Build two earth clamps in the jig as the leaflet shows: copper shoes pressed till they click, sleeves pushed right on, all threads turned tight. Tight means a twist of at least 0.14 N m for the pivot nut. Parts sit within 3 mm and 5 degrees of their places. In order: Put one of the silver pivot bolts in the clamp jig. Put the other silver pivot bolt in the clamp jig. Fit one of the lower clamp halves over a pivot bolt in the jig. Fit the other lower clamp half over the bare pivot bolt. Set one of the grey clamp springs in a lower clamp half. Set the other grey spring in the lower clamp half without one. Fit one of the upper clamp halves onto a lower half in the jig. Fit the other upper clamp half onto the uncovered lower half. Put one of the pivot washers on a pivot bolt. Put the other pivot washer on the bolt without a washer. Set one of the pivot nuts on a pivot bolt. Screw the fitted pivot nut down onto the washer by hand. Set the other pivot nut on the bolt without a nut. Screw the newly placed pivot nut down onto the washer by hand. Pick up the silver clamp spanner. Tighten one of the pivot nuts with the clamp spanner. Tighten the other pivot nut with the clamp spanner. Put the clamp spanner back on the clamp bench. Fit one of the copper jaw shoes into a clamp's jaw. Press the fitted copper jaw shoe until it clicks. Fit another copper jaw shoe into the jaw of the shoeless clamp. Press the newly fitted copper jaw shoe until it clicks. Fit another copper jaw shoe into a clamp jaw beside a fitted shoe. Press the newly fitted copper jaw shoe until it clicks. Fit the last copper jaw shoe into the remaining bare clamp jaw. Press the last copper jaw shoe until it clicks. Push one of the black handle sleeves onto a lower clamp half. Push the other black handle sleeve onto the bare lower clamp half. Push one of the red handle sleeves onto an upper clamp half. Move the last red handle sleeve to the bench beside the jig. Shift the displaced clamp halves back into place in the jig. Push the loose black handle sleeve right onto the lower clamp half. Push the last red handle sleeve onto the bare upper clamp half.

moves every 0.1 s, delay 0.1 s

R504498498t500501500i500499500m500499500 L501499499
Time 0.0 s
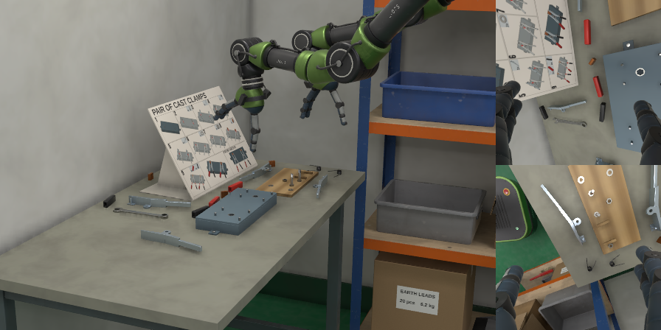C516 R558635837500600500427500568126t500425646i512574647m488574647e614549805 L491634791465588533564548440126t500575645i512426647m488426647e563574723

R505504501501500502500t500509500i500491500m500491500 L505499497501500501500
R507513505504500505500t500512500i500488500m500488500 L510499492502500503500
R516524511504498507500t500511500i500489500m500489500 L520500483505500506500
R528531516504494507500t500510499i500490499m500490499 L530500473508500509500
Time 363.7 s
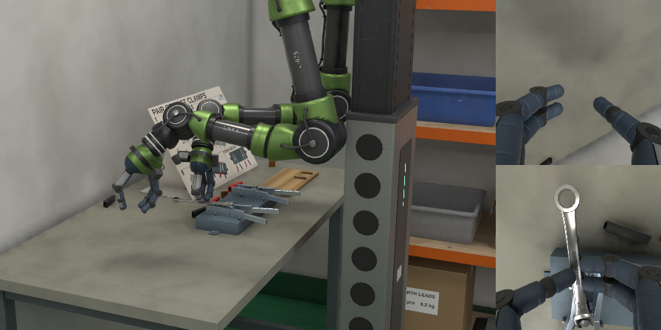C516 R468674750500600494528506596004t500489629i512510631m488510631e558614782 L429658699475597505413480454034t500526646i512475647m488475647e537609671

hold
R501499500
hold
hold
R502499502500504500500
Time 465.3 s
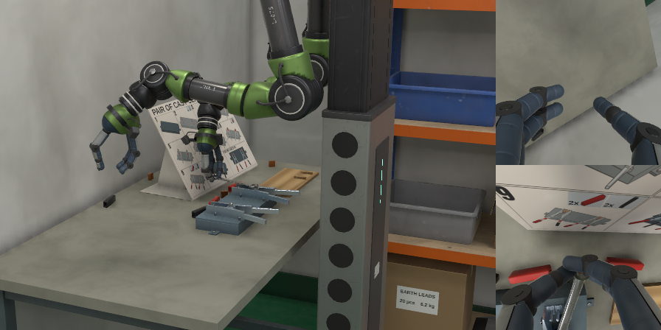C516 R473674808512599508534489593000t500490643i512492638m488516647e547590786 L415634705475597505413480455034t500526646i512475647m488475647e524586676

hold
hold
Rt500523487m500462475
hold
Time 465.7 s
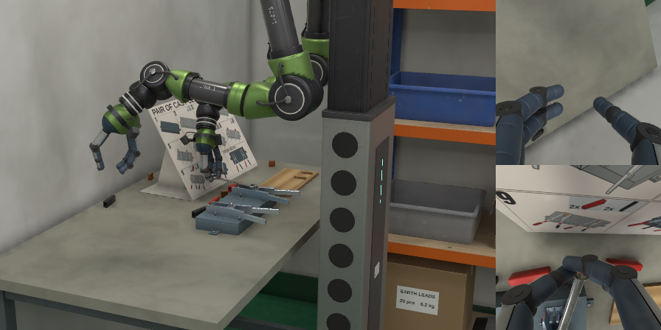C516 R473674808513599508534488593000t500490643i512492638m488516647e547590787 L415634705475597505413480455034t500526646i512475647m488475647e524586676

hold
R499499501
R498499502
R496498503
R494498503
R494497503
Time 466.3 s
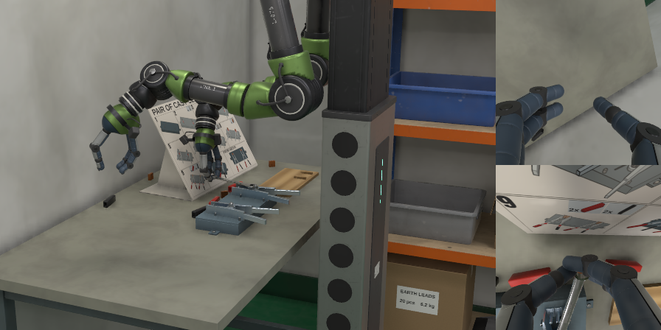C516 R472673809512599509534488593000t500490643i512492638m488516647e545590787 L415634705475597505413480455034t500526646i512475647m488475647e524586676

R495495502
R497492502
R498490501t500522489m500461475
R500492500
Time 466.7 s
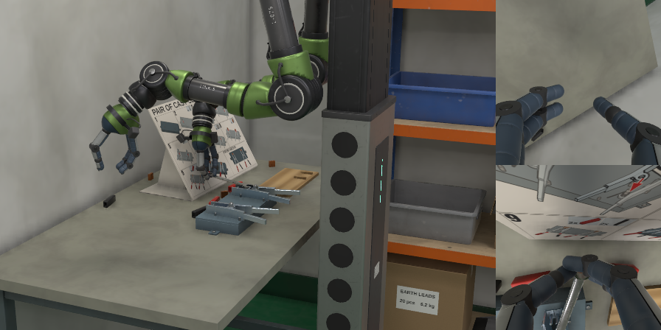C516 R470672810513599509534488593000t500490643i512492638m488516647e544590788 L415635705475597505413480455034t500526646i512475647m488475647e524586676

R500495500
hold
hold
R501496500
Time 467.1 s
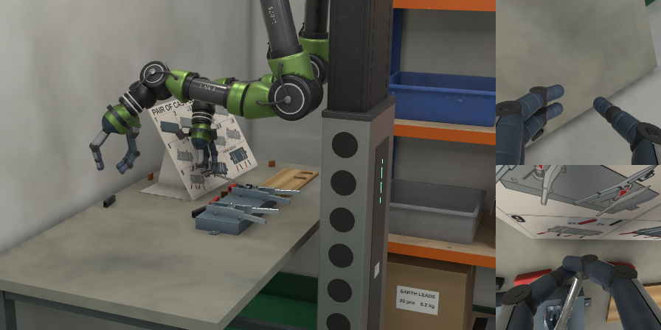C516 R469670810513599509534488593000t500490643i512492638m488516647e544590788 L415635705475597505413480455034t500526646i512475647m488475647e524586676

R502491499501500502500
R503483498503500503500
R505477496504500505500
R507471495505500506500
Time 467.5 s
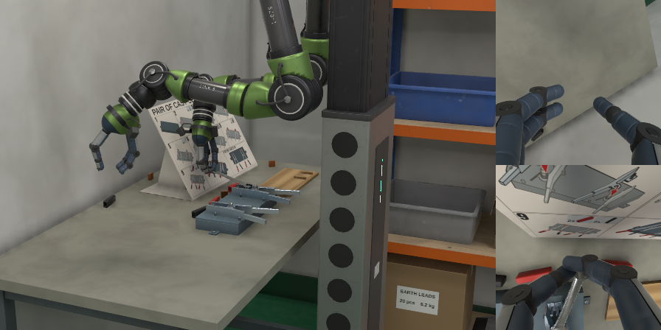C516 R470666810510599511534486593000t500490643i512492638m488516647e548590786 L415635705475597505413480455034t500526646i512475647m488475647e524586676

R509468493506500507500
R511466492507500508500
R513467490507500508500
R515468488506500508500m500461474
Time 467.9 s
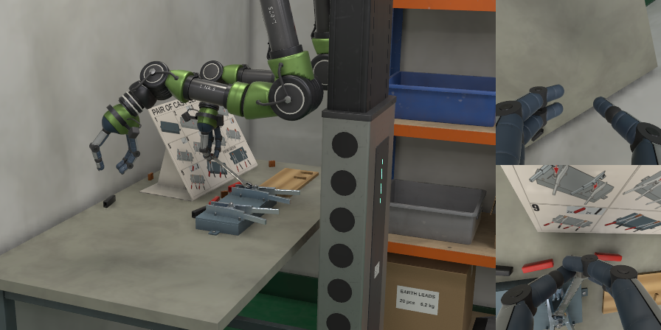C516 R473655807501598519536482592000t500490643i512492638m488516647e559589782 L415635705475597505413480455034t500526646i512475647m488475647e524586676

R516469487506500507500
R517472487506500507500
R517476487505500507500
R514482489504500505500
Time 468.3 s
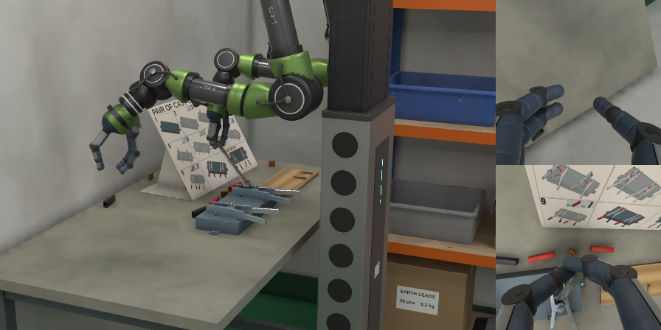C516 R478645803492596526537479590000t500490643i512492638m488516647e571586779 L415634705475597505413480455034t500526646i512475647m488475647e524586676

R510488492503500503500
R506493496
R503497498501500501500
hold
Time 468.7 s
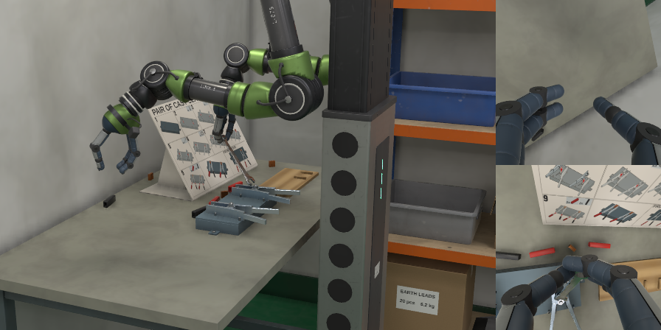C516 R480642801490595529538477590000t500490643i512492638m488516647e576585779 L415634705475597505413480455034t500526646i512475647m488475647e524586676

hold
hold
hold
Rt500522489m500461473
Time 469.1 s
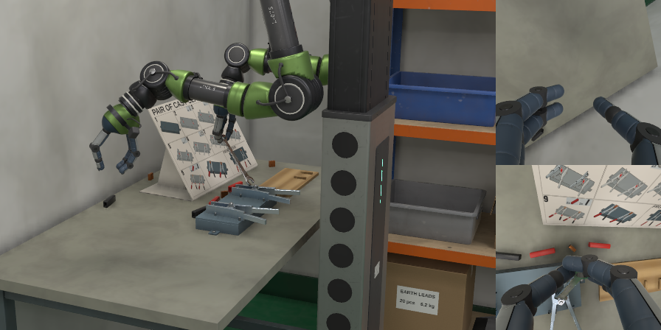C516 R480642801489595529538477590000t500490643i512492638m488516647e576584779 L415634705475597505413480455034t500526646i512475647m488475647e524586676

hold
R500500499
hold
hold
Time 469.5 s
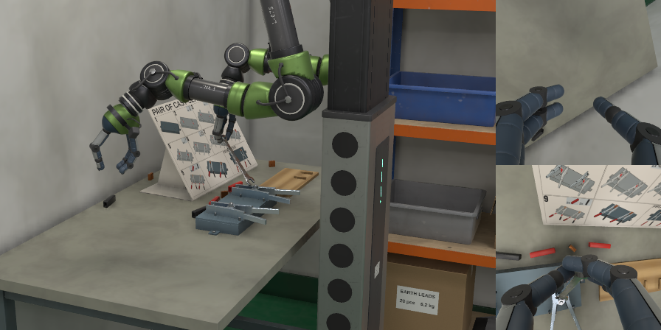C516 R480642801489595529538477590000t500489644i512492637m488516646e576585779 L415634705475597505413480455034t500526646i512475647m488475647e524586676

hold
R502497499
R503493498501500501500
R506487496502500503500
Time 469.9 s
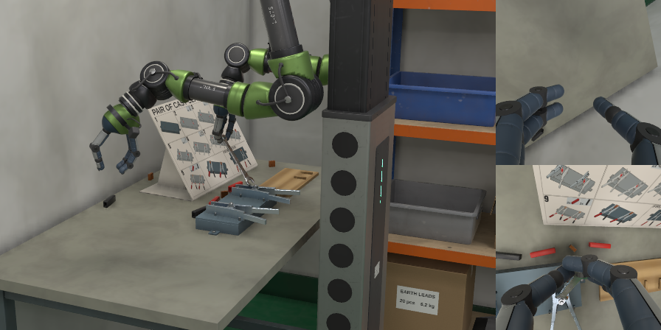C516 R480640801489595529538477590000t500489644i512492637m488516646e577584779 L415634705475597505413480455034t500526646i512475647m488475647e524586676

R508481493503500504500
R510477492504500505500
R510476492504500505500
R509481494503500504500
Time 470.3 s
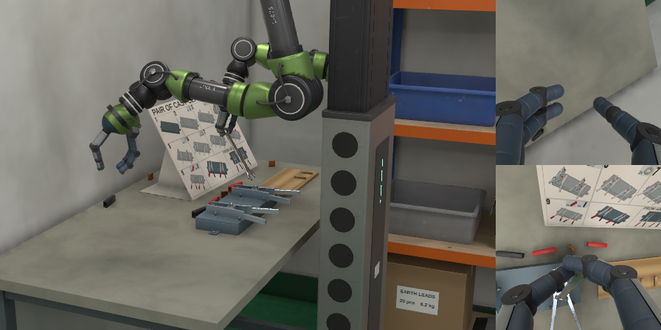C516 R483633798483593533539475589000t500489644i512492637m488516646e583582781 L415634705475597505413480455034t500526646i512475647m488475647e524586676

R506487496
R503493498501500501500
hold
R501499499
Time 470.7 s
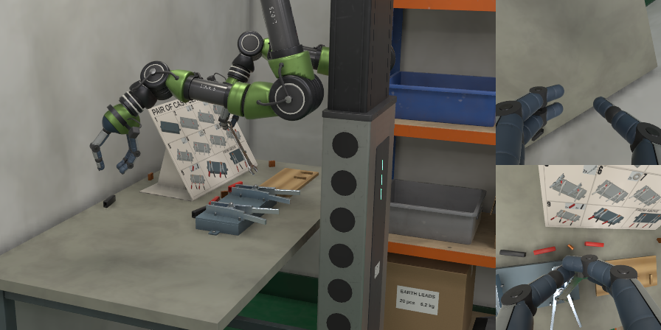C516 R484631797482592535540475588000t500489644i512492637m488516646e586580782 L415634705475597505413480455034t500526646i512475647m488475647e524586676

hold
hold
hold
R498499499500496498500
R495498497500490497500
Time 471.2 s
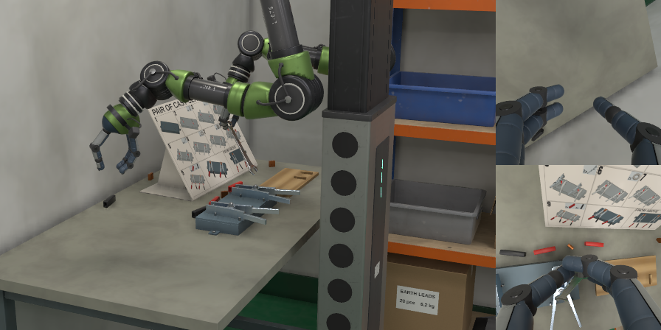C516 R484631797482592535539474589000t500489644i512492637m488516646e586580782 L415634705475597505413480455034t500526646i512475647m488475647e524586676

R489497493500483495500
R486497490500476493500
R483497488499472493500
R482497486498469495500
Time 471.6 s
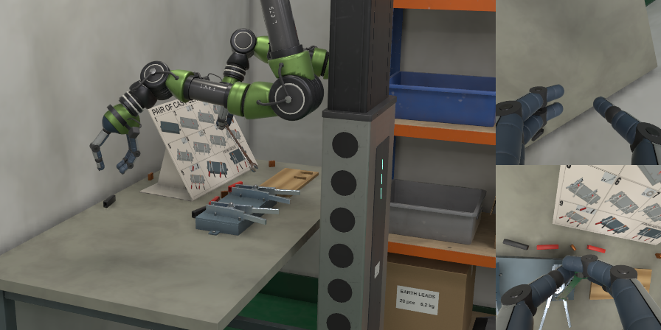C516 R480630794480593530514472595000t500489644i512492637m488516646e578584783 L415634705475597505413480455034t500526646i512475647m488475647e524586676

R481497484498468497500
R481498483497468499500
R481500482497467501500
R482502482497467503500
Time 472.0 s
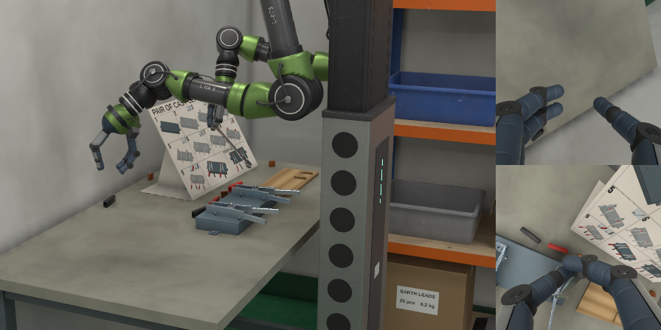C516 R472630788472594517473475593000t500489644i512492637m488516646e568587785 L415634705475597505413480455034t500526646i512475647m488475647e524586676

R482503481498467505500
R482505481498467507500
R481506480498466509500
R481506481499466510500
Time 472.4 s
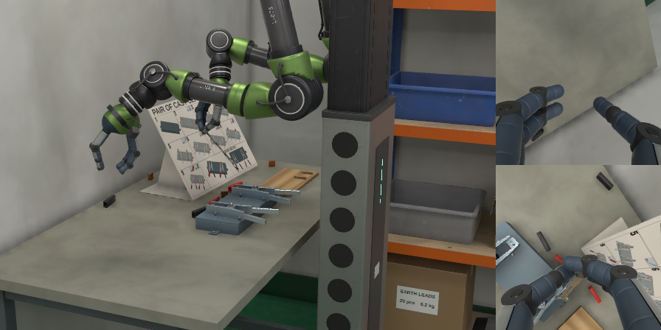C516 R466631782461592503444474579000t500489644i512492637m488516646e562589786 L415634705475597505413480455034t500526646i512475647m488475647e524586676

R481506481501466511500
R481506482502466511500
R481507482503466512500
R480506484505466512500
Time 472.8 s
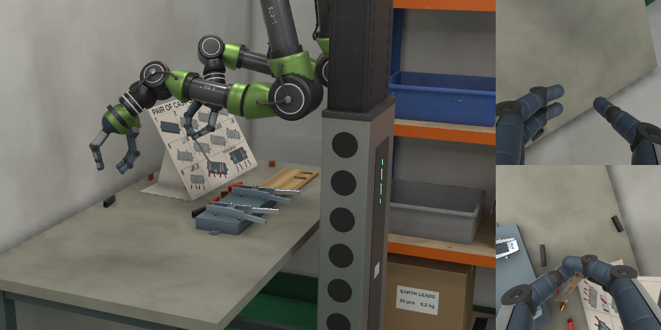C516 R458634775451586485420462547000t500489644i512492637m488515646e557590787 L415634705475597505413480455034t500526646i512475647m488475647e524586676

R481507486507466511500
R481506488509466510500
R481506491511467509500
R482506493514467508500
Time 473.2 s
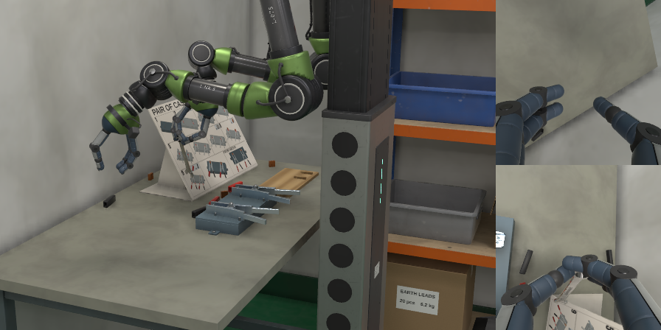C516 R452636771449582475414451513000t500489644i512492637m488515646e551590788 L415634705475597505413480455034t500526646i512475647m488475647e524586676

R482506496516468506500
R483506499518468505500
R483505501519468503500
R483505502521469502500
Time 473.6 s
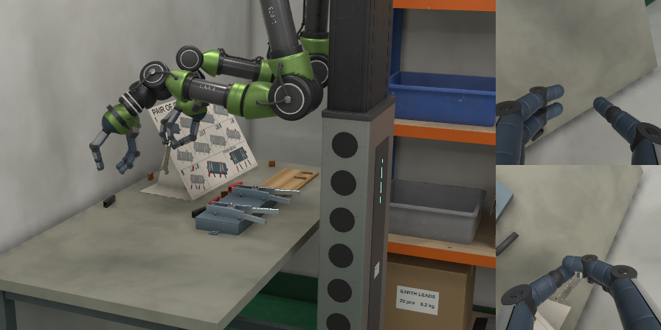C516 R445639771455585473422448465000t500489644i512492637m488515646e542590787 L415635705475597505413480455034t500526646i512475647m488475647e524586676

R484505502521469500500
R484504502521470498500
R484503502521470495500
R484502502520470493500
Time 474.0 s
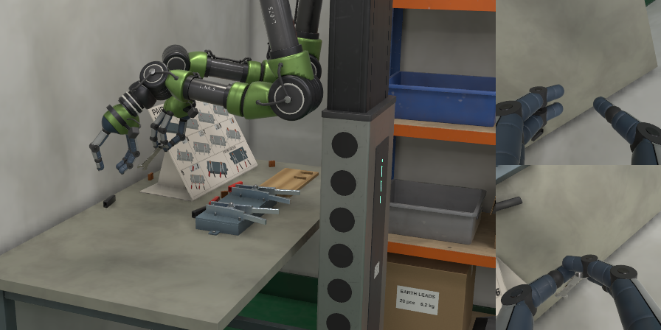C516 R439640772467592481440464429000t500489644i512492637m488515646e533590786 L415635705475597505413480455034t500526646i512475647m488475647e524586676

R484501501519470491500
R484501501517471490500
R484501500515471489500
R484501499513471489500
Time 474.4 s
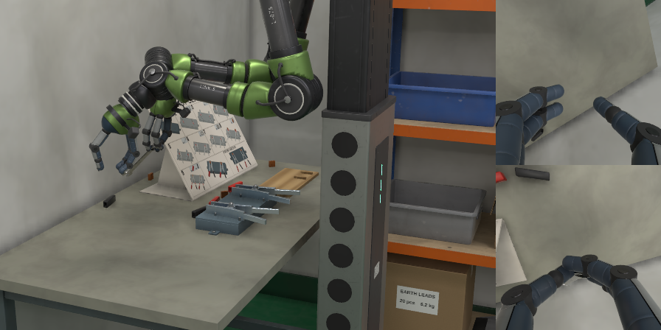C516 R434641772482598489462483409000t500489644i512492637m488515646e521587782 L415635705475597505413480455034t500526646i512475647m488475647e524586676

R484501497510471491500
R485501496507472492500
R488501496504476494500
R491501497503482496500
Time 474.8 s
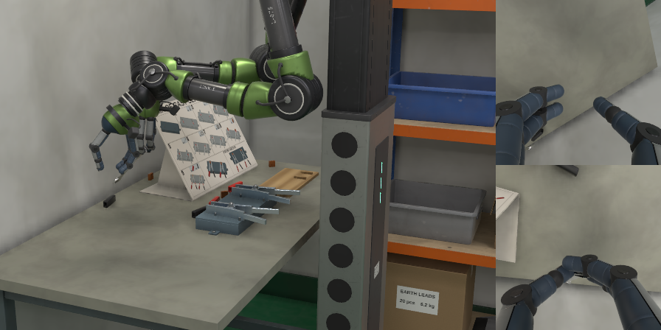C516 R429642771496600495493495400000t500489644i512492637m488515646e513585779 L415635705475597505413480454034t500526646i512475647m488475647e524586676

R495500498501489499500
hold
hold
hold
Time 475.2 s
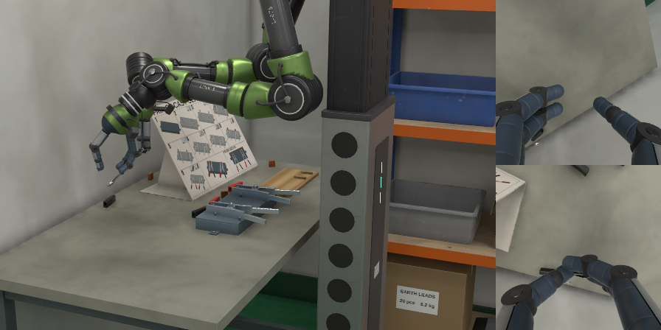C516 R427642771498600496503496400000t500489644i512492637m488515646e512584779 L415635705475597505413480454034t500526646i512475647m488475647e524586676

hold
hold
hold
R502499501
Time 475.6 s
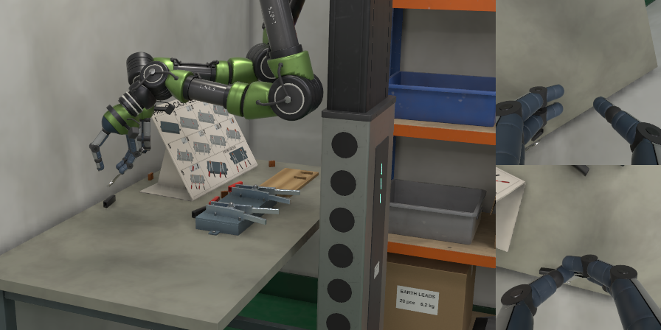C516 R427642771498600496503496400000t500489644i512492637m488515646e512584779 L415635705475597505413480454034t500526646i512475647m488475647e524586676

hold
hold
hold
R502501500
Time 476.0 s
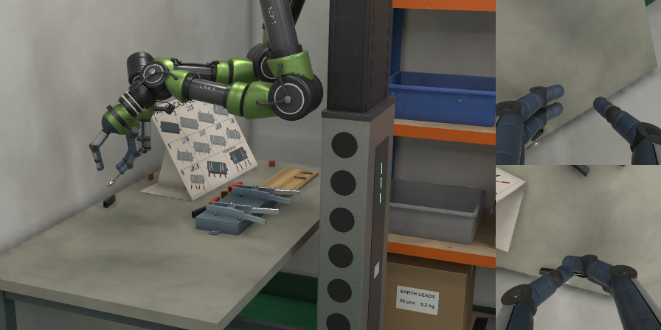C516 R427642771498600496503496400000t500489644i512492637m488515646e513585779 L415635705475597505413480454034t500526646i512475647m488475647e524586676

R502503500
R504507499
R505512499
R507517498
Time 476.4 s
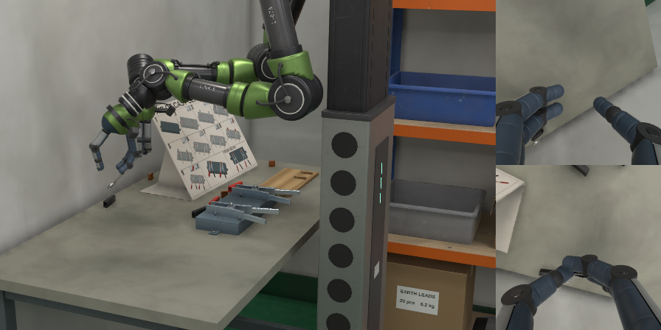C516 R428645771498600496503496400000t500489644i512492637m488515646e513585779 L415635705475597505413480454034t500526646i512475647m488475647e524586676

R508521497
R509524497
R510527496
R510527496
